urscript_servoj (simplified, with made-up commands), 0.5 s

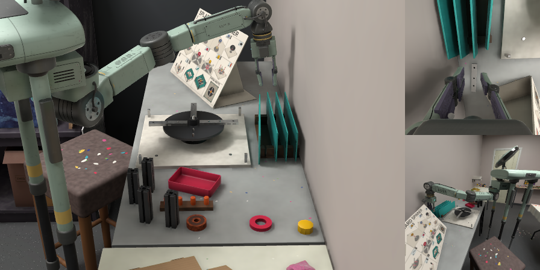R joints -30 98 78 47 -91 -97 106, 921 57 125, 11 -8 -99, -82 55 -14, 35. Torso joints 617. Base. Camera -196 -1456 908, 43 77 -47, 87 -50 -2
servoj([-0.5282, 1.7129, 1.3662, 0.8248, -1.5831, -1.6854, 1.8496])
rq_move(182)
set_torso([0.617])
set_base([0.000, 0.000, 0.0000])

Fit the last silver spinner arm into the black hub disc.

servoj([-0.5085, 1.5911, 1.3854, 0.7751, -1.4999, -1.5835, 1.9158])
set_base([0.000, 0.000, 0.0001])
